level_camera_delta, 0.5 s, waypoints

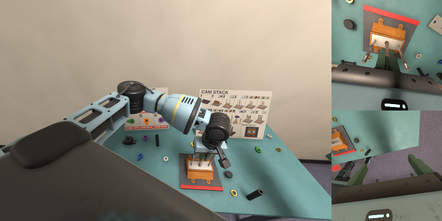R 503 282 138, -1 100 1, 100 1 -5, 109. L 166 475 237, 0 100 1, -100 0 4, 9. Base. Camera 598, 0 65 76, 100 0 0

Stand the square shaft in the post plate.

R500500499499500500500 L500490500499501500515 B500500500
